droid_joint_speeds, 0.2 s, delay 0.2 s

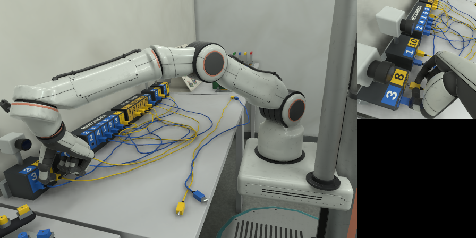R joints -46 51 49 -63 107 119, 659 437 31, 38 20 -90, -7 -97 -24, 0, tips 24 52 154, 27 83 157, 9 64 89, -14 61 79, -31 59 72. Torso joints 344. Base. Camera 86 891 429, 35 -87 -36, -94 -34 -8

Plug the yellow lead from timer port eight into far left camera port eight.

[0.02, 0.06, -0.09, -0.02, 0.03, -0.05, 1.00, 0.000, 0.000, 0.000, 0.000, 0.000, 0.000, 0.000, 0.000, 0.000, 0.000, 0.000, 0.000, 0.000, 0.000, 0.000, 0.000, 0.000, 0.000, 0.00]
